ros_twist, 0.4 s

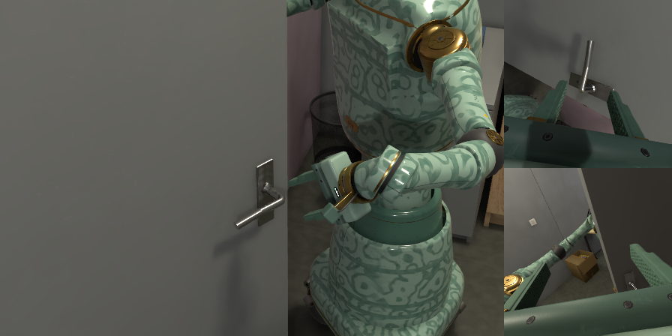R 473 31 1326, -4 100 -7, 99 3 -10, 110. L 540 467 1102, 36 -71 -60, 15 -59 79, 56. Camera 1088 1482 2009, -33 -74 -59, -91 42 -3

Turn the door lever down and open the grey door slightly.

finished: true
